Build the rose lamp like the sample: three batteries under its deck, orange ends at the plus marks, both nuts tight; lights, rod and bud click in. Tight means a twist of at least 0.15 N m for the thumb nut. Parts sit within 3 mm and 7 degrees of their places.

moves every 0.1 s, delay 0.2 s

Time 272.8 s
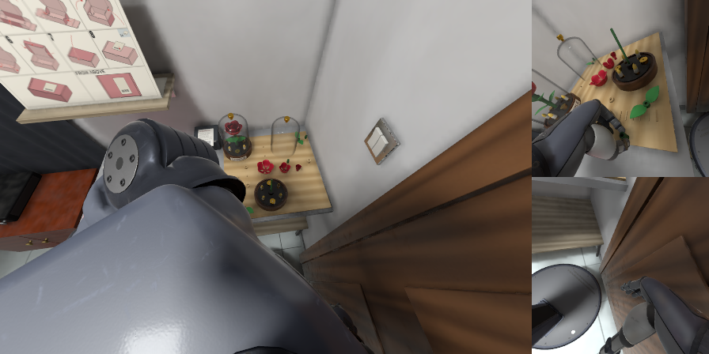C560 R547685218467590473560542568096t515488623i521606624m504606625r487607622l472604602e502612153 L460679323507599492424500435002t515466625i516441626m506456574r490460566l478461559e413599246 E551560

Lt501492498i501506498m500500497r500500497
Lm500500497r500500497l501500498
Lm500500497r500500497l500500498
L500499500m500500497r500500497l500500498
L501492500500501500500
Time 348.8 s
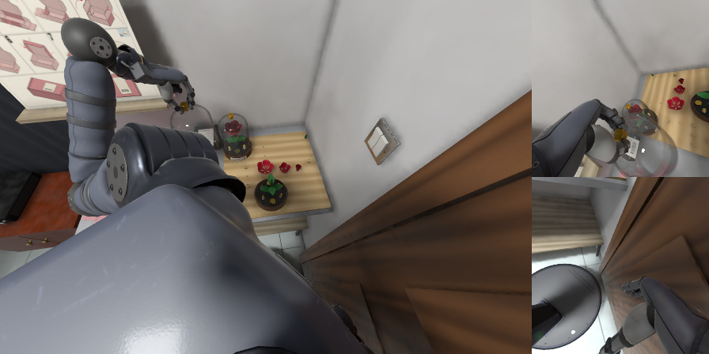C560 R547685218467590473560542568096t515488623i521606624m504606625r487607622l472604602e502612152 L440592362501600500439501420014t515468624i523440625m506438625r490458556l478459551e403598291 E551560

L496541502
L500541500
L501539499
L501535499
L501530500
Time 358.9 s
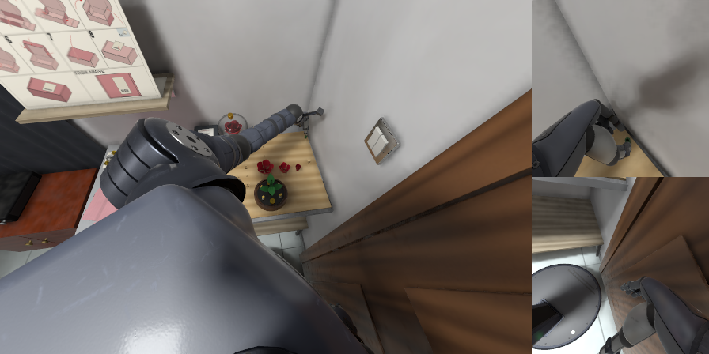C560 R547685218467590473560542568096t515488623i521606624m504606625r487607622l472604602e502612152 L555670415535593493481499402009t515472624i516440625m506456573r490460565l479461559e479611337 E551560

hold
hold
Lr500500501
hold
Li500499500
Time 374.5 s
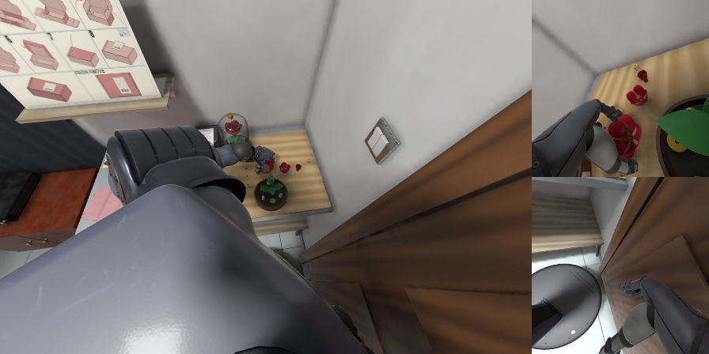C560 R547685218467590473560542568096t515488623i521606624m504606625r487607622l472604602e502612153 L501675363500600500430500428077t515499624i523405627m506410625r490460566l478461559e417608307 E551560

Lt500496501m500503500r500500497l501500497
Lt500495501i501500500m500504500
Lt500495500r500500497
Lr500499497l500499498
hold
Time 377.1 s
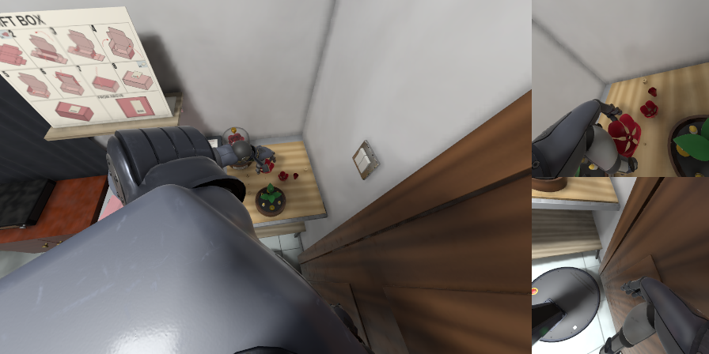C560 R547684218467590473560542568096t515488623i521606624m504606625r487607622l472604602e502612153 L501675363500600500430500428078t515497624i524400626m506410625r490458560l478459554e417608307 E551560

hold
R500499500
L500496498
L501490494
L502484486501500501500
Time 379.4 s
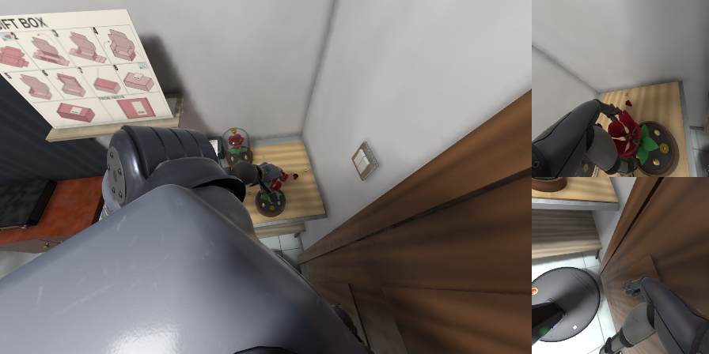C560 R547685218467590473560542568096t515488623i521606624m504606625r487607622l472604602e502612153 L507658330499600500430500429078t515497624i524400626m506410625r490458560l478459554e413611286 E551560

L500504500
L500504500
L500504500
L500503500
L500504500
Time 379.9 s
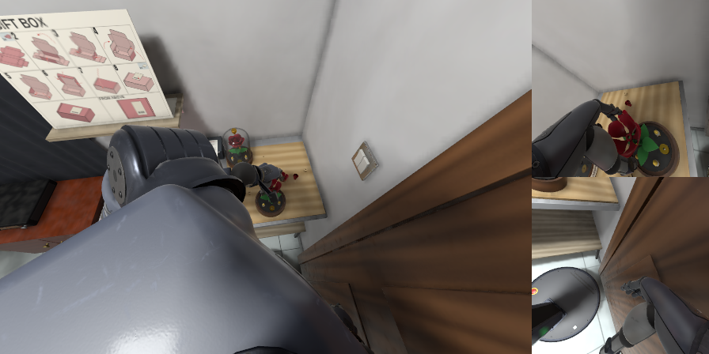C560 R547685218467590473560542568096t515488623i521606624m504606625r487607622l472604602e502612153 L507660330500600500430500429078t515497624i524400626m506410625r490458560l478459554e413611286 E551560

L500508500
L500512500
L500512500
L500509500
L500505500
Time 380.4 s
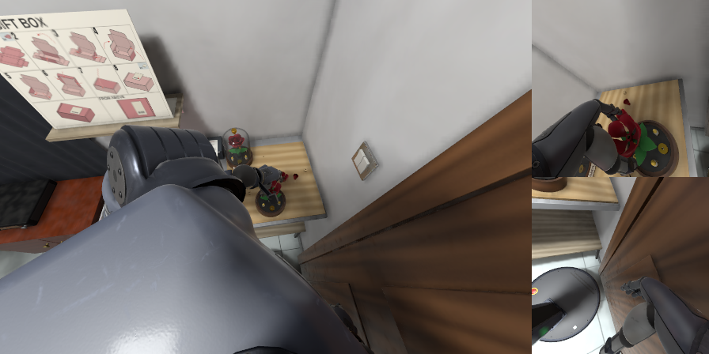C560 R547685218467590473560542568096t515488623i521606624m504606625r487607622l472604602e502612153 L507663330500600500430500429078t515497624i524400626m506410625r490458560l478459554e414612285 E551560

hold
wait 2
Lt500499500m500501500
Lt500501500i500499500m500499500
Lt500502500i500498499m500498500
Lt500503500i500498499m500497500
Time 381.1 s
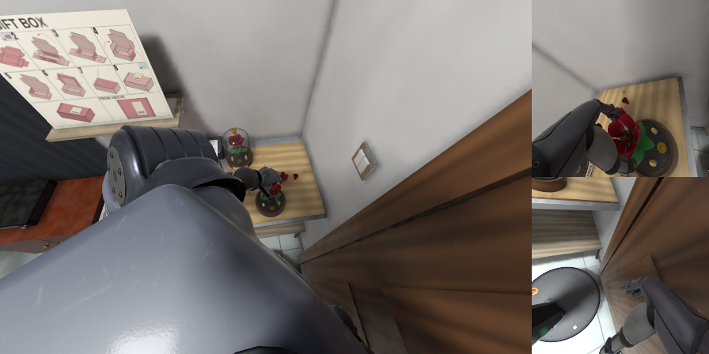C560 R547685218467590473560542568096t515488623i521606624m504606625r487607622l472604602e502612153 L507666330500600500430500429078t515498624i524400626m506410625r490458560l478459554e414612284 E551560

Lt500504500m500496500
Lt500506500m500494500r500500502l500500502
Li500497499m500495500l501501503
Li500498499r500500503l500501504
Li500500499l501501503
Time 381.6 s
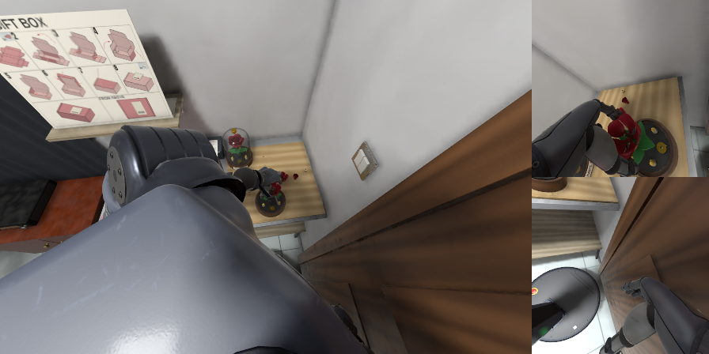C560 R547685218467590473560542568096t515488623i521606624m504606625r487607622l472604602e502612153 L507666330500600500430500429086t514504624i524402627m506404625r490458561l478460555e414612284 E551560

Li500500499r500500502l500500502
Li500498498r500500502
Li500496498l500500501
Li501496498r500501501
L501499500i501496498r500501501
L500492500i501496498
L501483501500501500500t501495500i500494498m500504500
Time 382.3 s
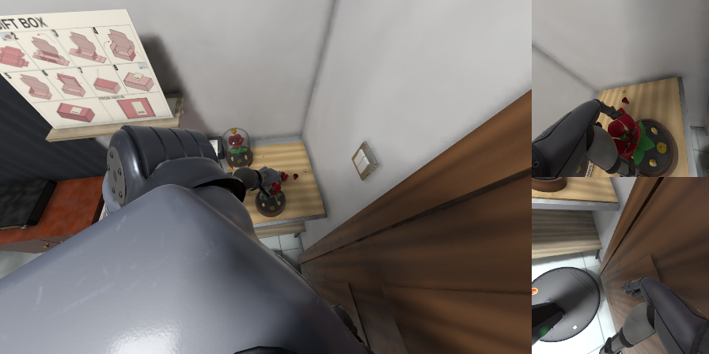C560 R547685218467590473560542568096t515488623i521606624m504606625r487607622l472604602e502612153 L507666330500600500430500429087t514505624i523406628m506402625r490459565l478461560e414612284 E551560

L503474507500505500500t501487500i500502498m500512500
L508469516500510500500t500487500i500502498m500512500
L516482532500515500500t500495500m500505500
L523500546500518500500t500496500i500506499m500503500
L525518550500518500500t500496500i500499500m500502500
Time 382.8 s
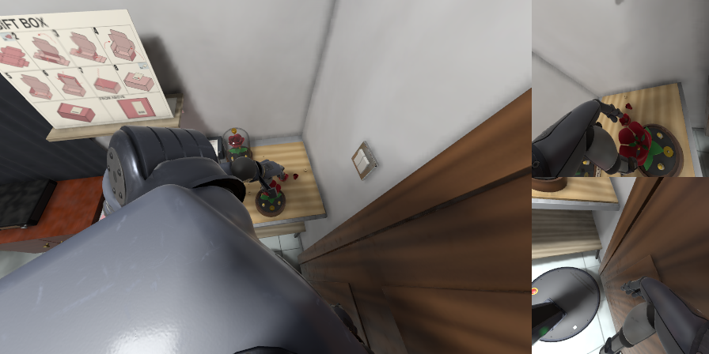C560 R547685218467590473560542568096t515488623i521606624m504606625r487607622l472604602e502612153 L509656334501600500425501434070t515495624i523408627m506412625r490460566l478461560e413609294 E551560

L523531546500518500500t500486499i500502500m500507499r500500498l501500498
L519542538500518500500t500499500i500503500m500501500r500500501l501500500
L514548530500517500500t500503500i500503499r500500501
L509549520500516499500i500503500l500500501
L506545512500514499500i500502500
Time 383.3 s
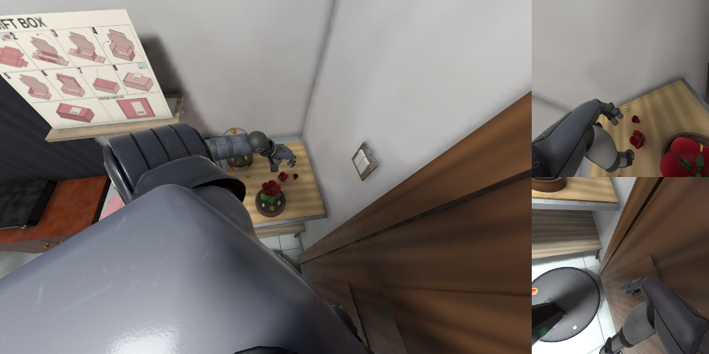C560 R547685218467590473560542568096t515488623i521606624m504606625r487607622l472604602e502612152 L521666356500600500407500464056t515485624i523411626m506417625r490460565l479461559e424604323 E551560

L503535505501509499500
L501523501501505499500
L500512499500503500500
hold
hold
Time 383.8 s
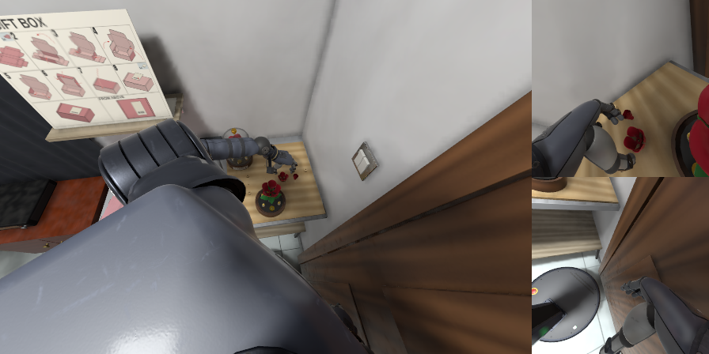C560 R547685218467590473560542568096t515488623i521606624m504606625r487607622l472604602e502612152 L524687363501600500401501484061t515491624i523415626m506415625r490460566l479461560e434607329 E551560

hold
hold
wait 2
L500505499
L500510498500499500500
L500512498
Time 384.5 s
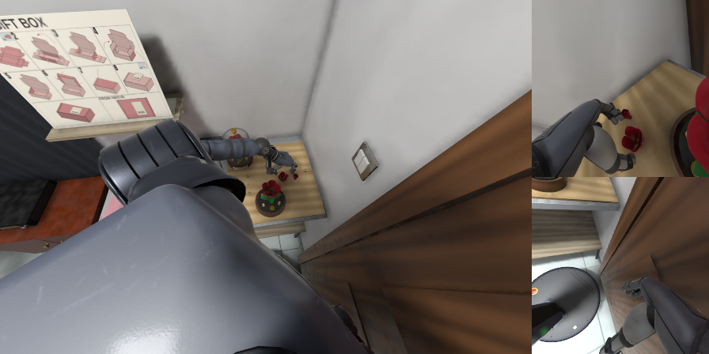C560 R547685218467590473560542568096t515488623i521606624m504606625r487607622l472604602e502612153 L524688363500600500401500485061t515491624i523415626m506415625r490460566l479461560e435607330 E551560

L500513499
L500511500
L500509500
L500506500
L500504500
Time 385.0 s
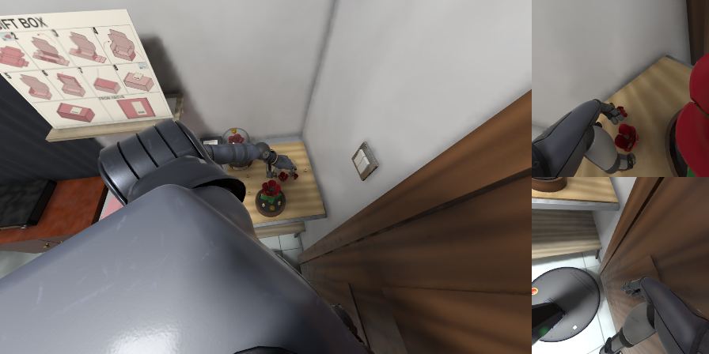C560 R547685218467590473560542568096t515488623i521606624m504606625r487607622l472604602e502612153 L524694362500600500401500484061t515491624i523415626m506415625r490460566l479461560e437610328 E551560

hold
hold
L500500500t500495500i500504500m500504500
Lm500505500
Lt500495500i500504500m500505500
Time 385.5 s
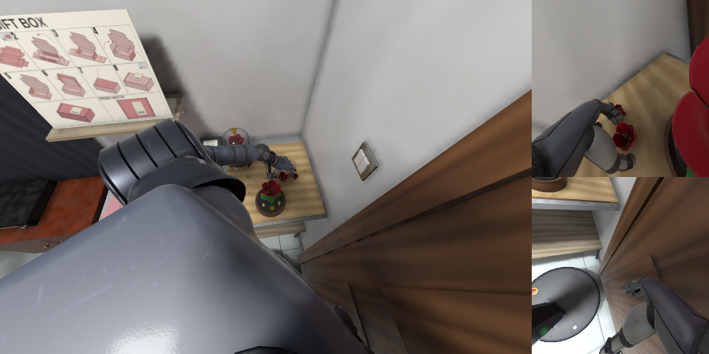C560 R547685218467590473560542568096t515488623i521606624m504606625r487607622l472604602e502612153 L524696363500600500401500484061t515491624i523415626m506415625r490460566l479461560e438611328 E551560

Lt500496500i500505500m500505500
Lt500496500i500505500m500505500
Lt500501500i500505500m500502500
Lt500499500i500501500
Lt500495500i500501500m500502500r500500498l500500498
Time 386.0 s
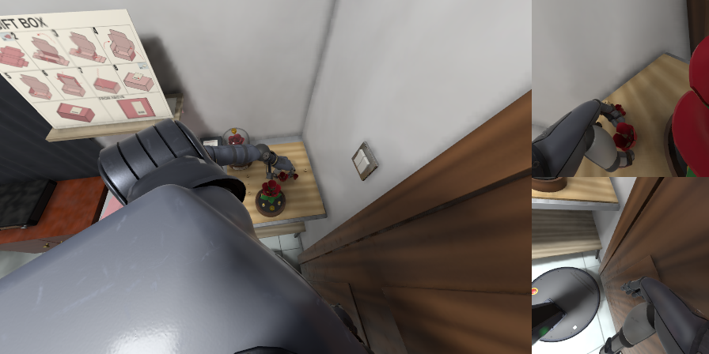C560 R547685218467590473560542568096t515488623i521606624m504606625r487607622l472604602e502612153 L524696363500600500401500484049t515486624i523422626m506422626r490460566l479461560e438611328 E551560

Lr500500497
Lt500494500l500500497
Li500502499m500503499r500500497
Li500503499l501499498
Lr500499498
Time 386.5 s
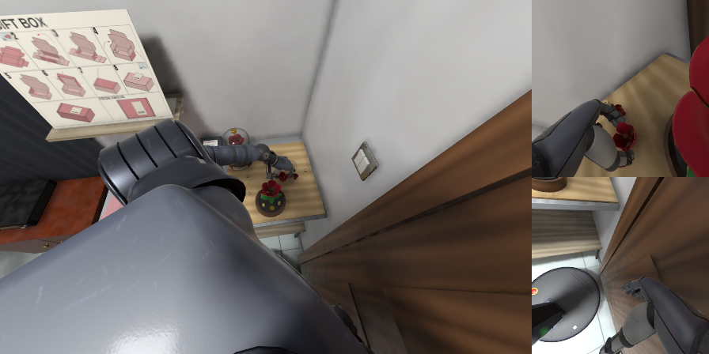C560 R547685218467590473560542568096t515488623i521606624m504606625r487607622l472604602e502612153 L524696363500600500401500484049t515485625i524422626m506422626r490460563l478461557e438611328 E551560

L500498500
L500491500
L500482499
L498469497
L496457494
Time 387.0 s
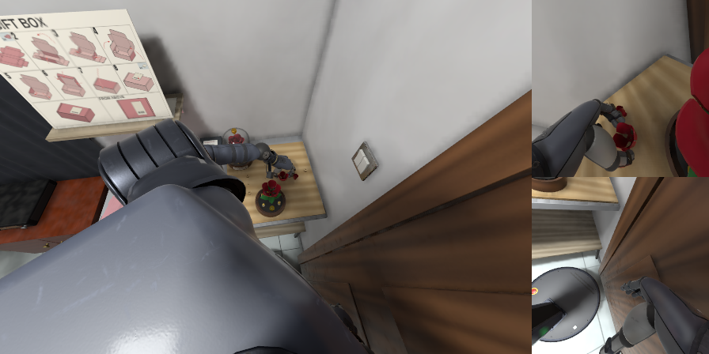C560 R547685218467590473560542568096t515488623i521606624m504606625r487607622l472604602e502612153 L524693363500600500401500484048t515486625i524423625m506422625r490459561l479460556e437610328 E551560

L493449487e473477504
L490445479
L486445472
L484449466
L481455460e470466495
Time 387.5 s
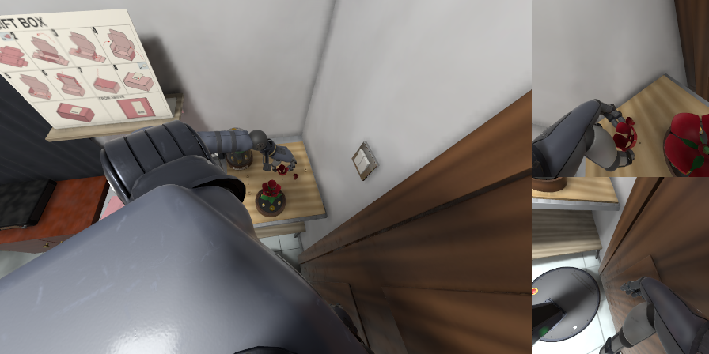C560 R547684218467590473560542568096t515488623i521606624m504606625r487607622l472604602e502612153 L520668356501600501401501484048t515486625i524423625m506422625r490459561l479460556e425599330 E551560

L479463457e471472487
L479480457
L481496462
L488509476
L495516491
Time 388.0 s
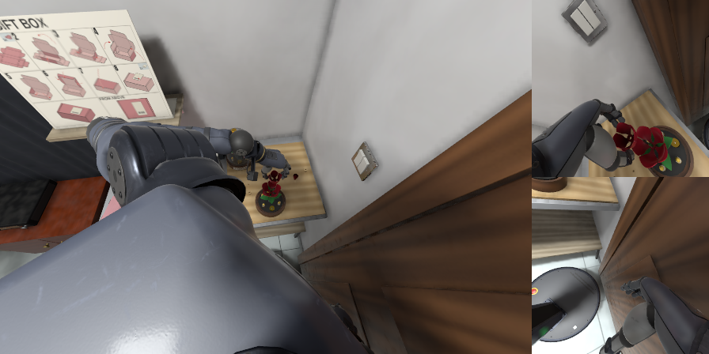C560 R547685218467590473560542568096t515488623i521606624m504606625r487607622l472604602e502612153 L510650334501600500401501484048t515486625i524423625m506422625r490459561l479460556e409584326 E551560

L499512499
hold
hold
Lt501495499r500500499l500500499
L500500499
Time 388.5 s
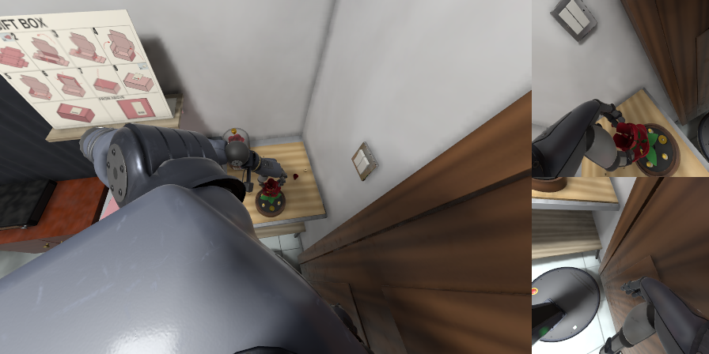C560 R547685218467590473560542568096t515488623i521606624m504606625r487607622l472604602e502612152 L507654330500600500401500484048t515486625i524423625m506422625r490459561l479460556e406586319 E551560

hold
hold
hold
L500501501
L500501501500499500500
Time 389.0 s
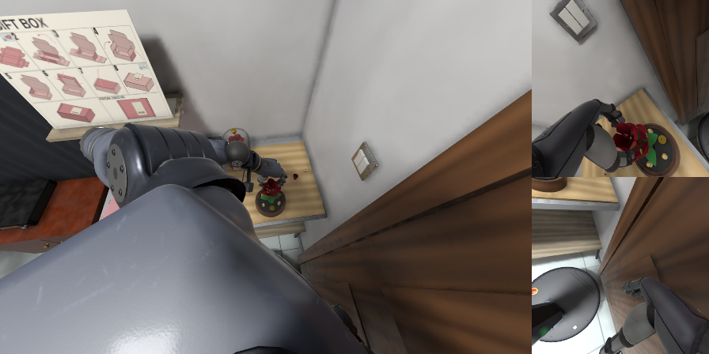C560 R547685218467590473560542568096t515488623i521606624m504606625r487607622l472604602e502612153 L507654330500600500401500484048t516486624i524423625m506422625r490459560l479460555e406586320 E551560

L500503500
L500505500
L500506500
L500507500
L500506500
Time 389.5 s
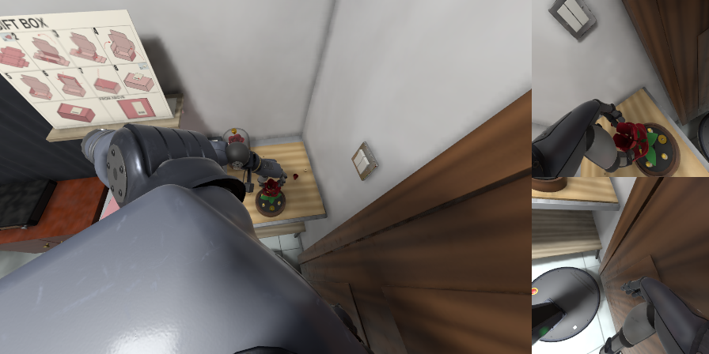C560 R547685218467590473560542568096t515488623i521606624m504606625r487607622l472604602e502612153 L507656330500600500401500483048t516486624i524423625m506422625r490459560l479460555e407587319 E551560

L500504500
hold
L500502499
L500503500
L500503500
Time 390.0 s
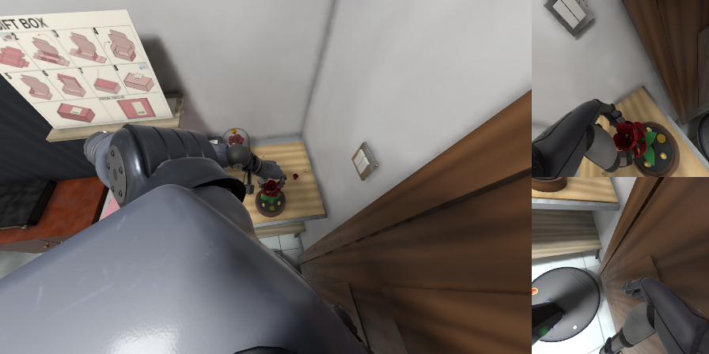C560 R547685218467590473560542568096t515488623i521606624m504606625r487607622l472604602e502612153 L507658330500600500401500483048t516486624i524423625m506422625r490459560l479460555e407588319 E551560

L500503500
L500503500
L500506500
L500507500
L500506500
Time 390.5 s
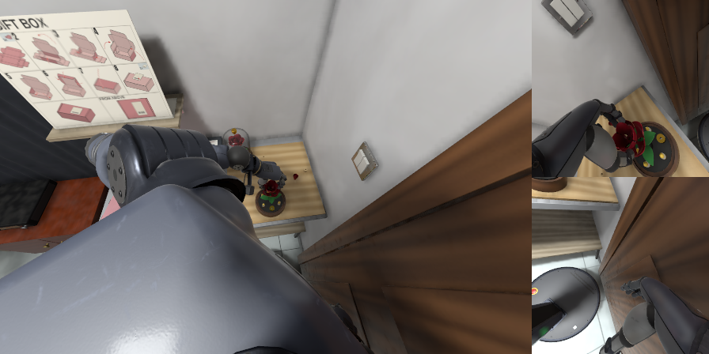C560 R547685218467590473560542568096t515488623i521606624m504606625r487607622l472604602e502612153 L507660330500600500401500483047t516485624i524423625m506423625r490459560l479460555e407589318 E551560

L500504500
L500502500
hold
hold
hold
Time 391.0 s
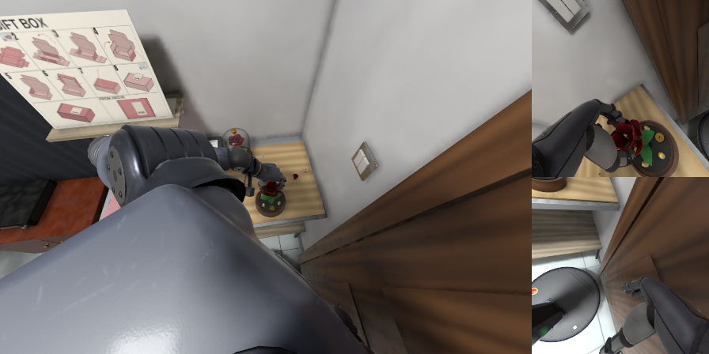C560 R547685218467590473560542568096t515488623i521606624m504606625r487607622l472604602e502612153 L507663330500600500401500483047t516485624i524423625m506423625r490459560l479460555e408591317 E551560

Lt500496500i500501500m500502500
Lt500499500m500501500
Lt500501500i500499500m500499500
Lt500502500i500498500m500498500
Lt500503500i500497500m500497500
Lt500502500
Lt500501500i500498500m500498500r500500502l500500502
hold
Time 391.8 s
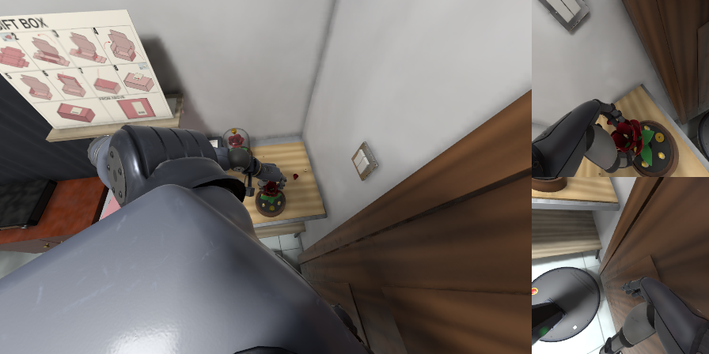C560 R547685218467590473560542568096t515488623i521606624m504606625r487607622l472604602e502612153 L507663330500600500401500483052t515487624i524421625m506420625r490459560l479460555e408591317 E551560

Lr500500503
Ll500500502
Lr500500502
Lr500500502
Ll500501501
L500499500r500501501
L500492500r500501501
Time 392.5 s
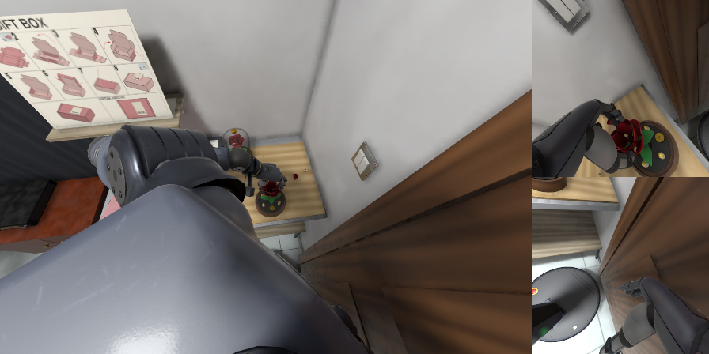C560 R547685218467590473560542568096t515488623i521606624m504606625r487607622l472604602e502612153 L507663330500600500401500483054t515488624i524419625m506419625r490459565l478460558e408591317 E551560

L502484501500501500500t500495500i500504500m500504500l501500501
L509480508500507500500i500505500m500505500
L517482517500513500500t500495500m500505500
L523498527500516501500t500496500i500504500m500505500e525498534
L527515532500517501500t500496500i500504500m500505500e531528514
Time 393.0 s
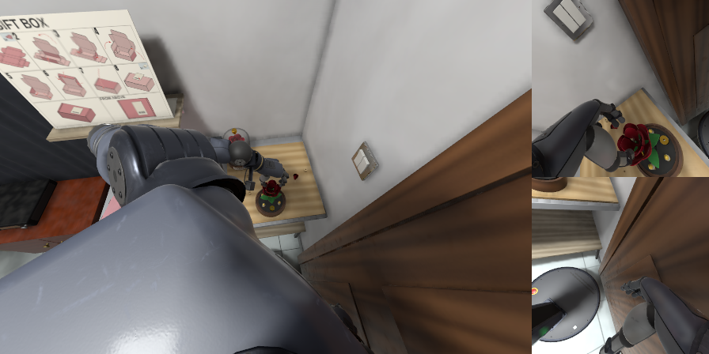C560 R547685218467590473560542568096t515488623i521606624m504606625r487607622l472604602e503612153 L510656333500600500400500491046t515484624i524423625m506423625r490460566l479461559e409587323 E551560

L531525533500519500500e539546503
L534531534500522499500t499500500i500500501m500501500e549546505
L535536534500523499500t500493499i499503500m500503499r500500499l500500499e557539509
L534539535500523499500t500498500i500501500m500501500r499500500l500501500e563531510
L531539532500522500500t500492499i499505499m500504499r500500499l500500499
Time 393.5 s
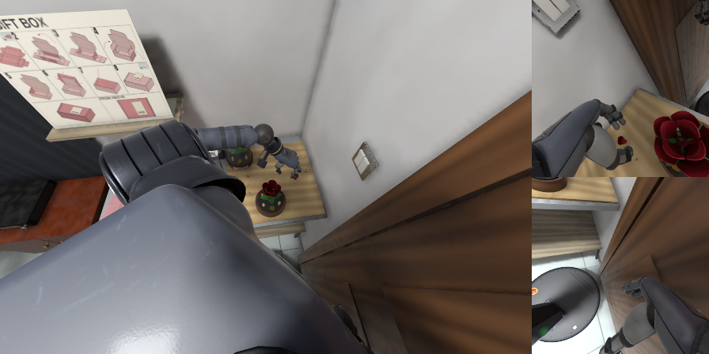C560 R547685218467590473560542568096t515488623i521606624m504606625r487607622l472604602e502612153 L526667350500600500404500526038t515480624i524427626m506428625r490460566l479461559e428599333 E551560

L526536528501519500500t500501501i500499500m500499501r500500501l500500501
L518530520501515500500i500499500
L509522511501510500500
L503514505501505500500m500499500
L500506502501502500500t500501500
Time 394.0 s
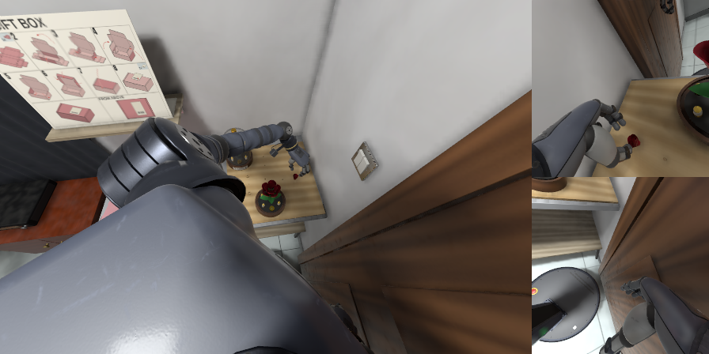C560 R547685218467590473560542568096t515488623i521606624m504606625r487607622l472604602e502612152 L540686363500600499418500558034t515477625i523428625m506429626r490460566l479461560e461611336 E551560

hold
L499500501
hold
R500500500
hold
hold
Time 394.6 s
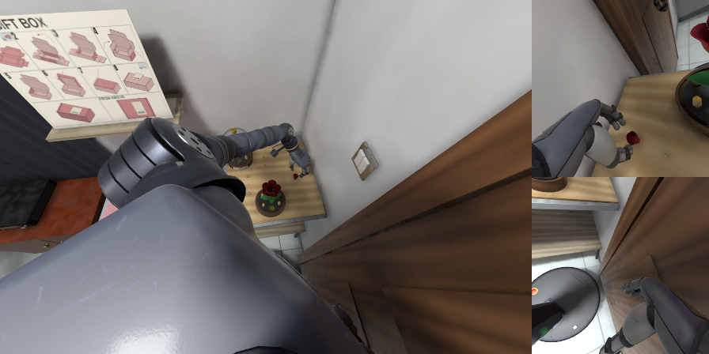C560 R547685218467590473560542568096t515488623i521606624m504606625r487607622l472604602e502612153 L540688364500600500420500560035t515478625i523428625m506428625r490460567l479461560e466611336 E551560

L500505499
L500510499
L500513499500500499500
L500513499
L500512499
L500510500501500500500
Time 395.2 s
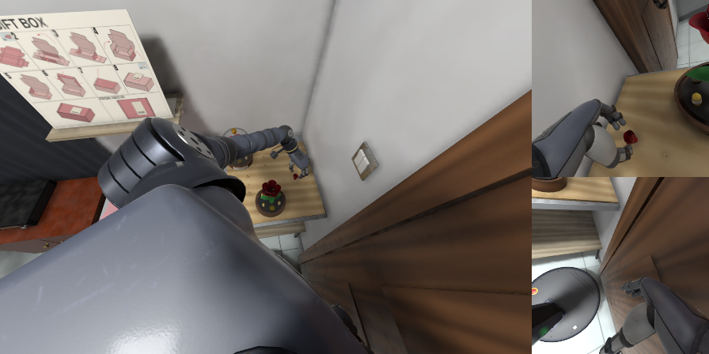C560 R547685218467590473560542568096t515488623i521606624m504606625r487607622l472604602e502612153 L540692364500600500420500560035t515478625i523428625m506428625r490460567l479461560e468612336 E551560

L500507500
L500504500
hold
hold
Lt500495500i500503500m500505500
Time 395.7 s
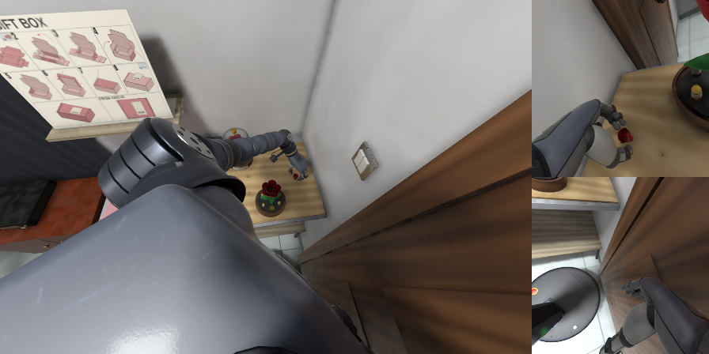C560 R547685218467590473560542568096t515488623i521606624m504606625r487607622l472604602e502612153 L540697364500600501420500560035t515478625i523428625m506428625r490460567l479461560e471613334 E551560

Lt500494500i500504500
Li500504500m500505500
Lt500495500i500504500m500505500
Lt500495500i500504500m500505500
Lt500500499i500504501m500501500
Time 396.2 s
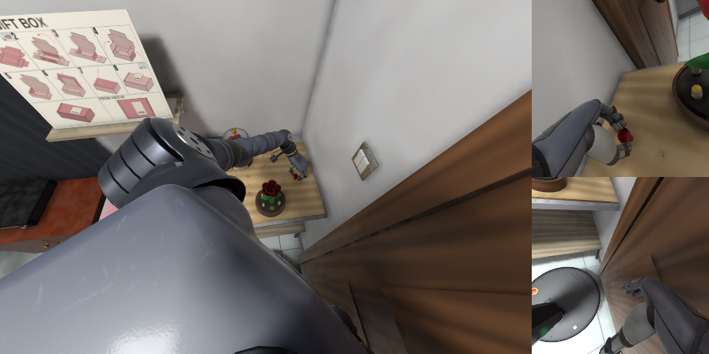C560 R547685218467590473560542568096t515488623i521606624m504606625r487607622l472604602e502612153 L540697364500600501420500560025t515473625i523432625m506433626r490460567l479461560e471613334 E551560

Lt500500499i500504500
Lt500495499i500500499m500503499r500500499
Lt500490498i500501499m500505498r500500498l500500498
Lt500491499m500504499r500500497
Lt500493499r500500497l500500497
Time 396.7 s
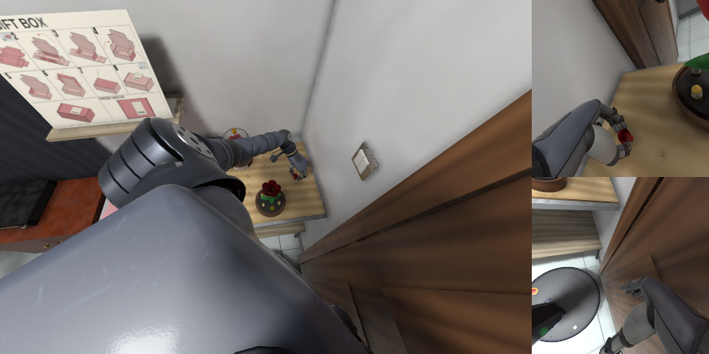C560 R547685218467590473560542568096t515488623i521606624m504606625r487607622l472604602e502612153 L540697364500600501420500560023t515472624i524435625m506435626r490460566l479461560e471613334 E551560

Lr500500497
Li499503499m500505498r500500497l501500498
Ll501499498
Lr500499498l500499498
hold
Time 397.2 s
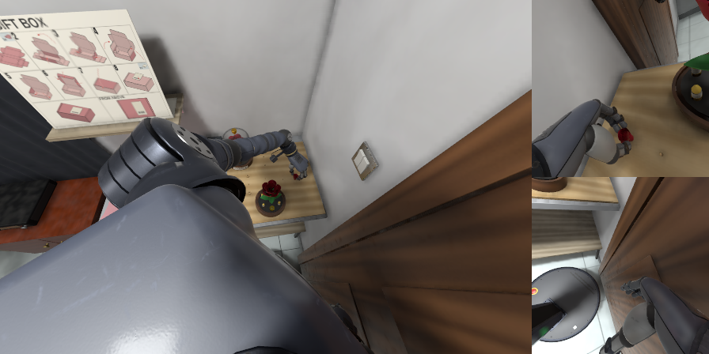C560 R547685218467590473560542568096t515488623i521606624m504606625r487607622l472604602e502612153 L540697364500600501420500560022t515471625i524435625m507435626r490460562l479461556e471613334 E551560

Lt500493498l500500498
L500499500t501492498r499499499
L500493500
L499485500500498500500r500499499l500499499
L498474498500492500500t500492498r500499499
L496464496500486500500
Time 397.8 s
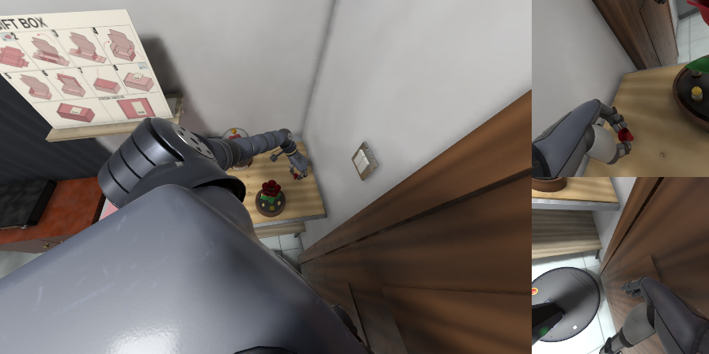C560 R547685218467590473560542568096t515488623i521606624m504606625r487607622l472604602e502612153 L540695364500600501420500560021t516471625i523435625m507435626r490459559l479460553e470613335 E551560

L490456490500481500500r500499499
L484452484500479500500
L478452477499478499500r500500499
L474456472499477499500
L471462468499476500500
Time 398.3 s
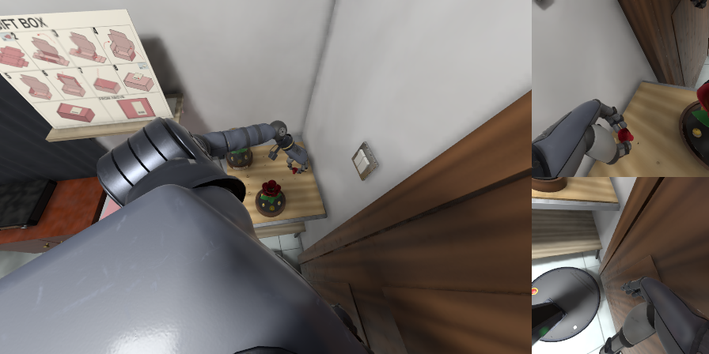C560 R547685218467590473560542568096t515488623i521606624m504606625r487607622l472604602e502612153 L535673359500600501406499533021t516471625i523435625m507435626r490457558l478459553e447608335 E551560

L469466465499476500500
L467471463500477500500e453477477
L466476463500478500500e458488464
L468484466499479500500
L472492472500482500500
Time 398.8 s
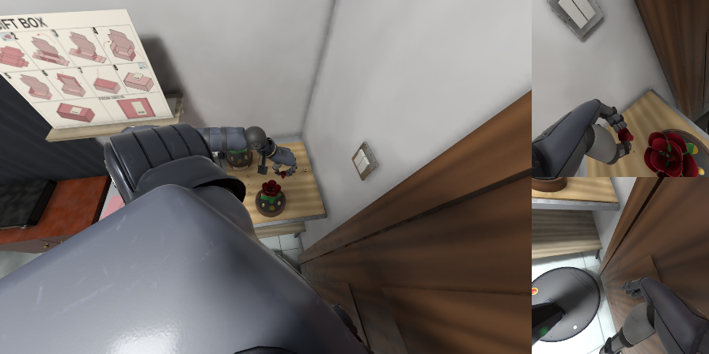C560 R547685218466590473560542568096t515488623i521606624m504606625r487607622l472604602e502612153 L518654340500600501401500490021t516471625i523435625m507435626r490458558l478459553e418594328 E551560

L481502482500488500500
L490508491500493501500
L497507498
hold
L500501501
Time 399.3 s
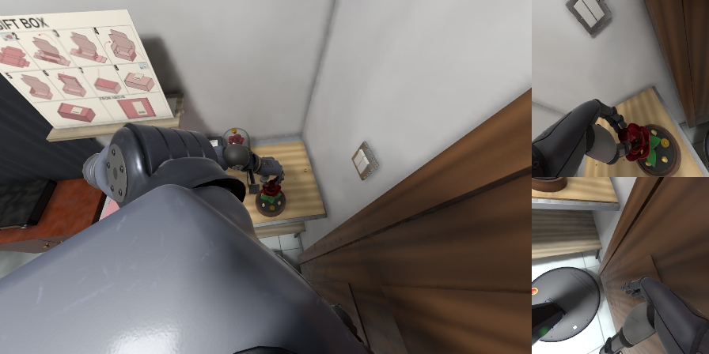C560 R547685218467590473560542568096t515488623i521606624m504606625r487607622l472604602e502612153 L507652330500600501406501466021t516471625i523435625m507435626r490458558l478459553e406595308 E551560

hold
L499500499
hold
hold
hold
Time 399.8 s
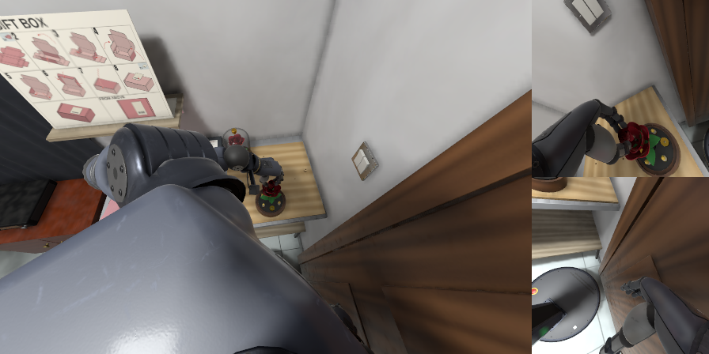C560 R547685218467590473560542568096t515488623i521606624m504606625r487607622l472604602e502612153 L507653330500600501406500466021t516471625i523435625m507435626r490458558l478459553e406596307 E551560

L500500500500499500500
hold
hold
hold
hold
L501500501
